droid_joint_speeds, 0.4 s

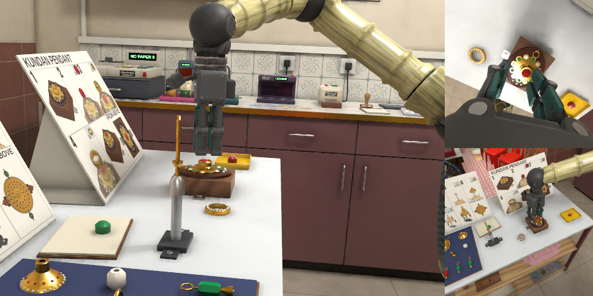R joints 128 23 63 100 -57 -76 -125, 696 15 951, 0 1 -100, 17 -99 -1, 45. Torso joints 435. Camera 642 962 1152, 2 -98 -21, -100 -3 4

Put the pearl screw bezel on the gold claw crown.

[-0.05, -0.32, 0.10, -0.08, 0.05, 0.07, 0.23, 0.49, 0.001]
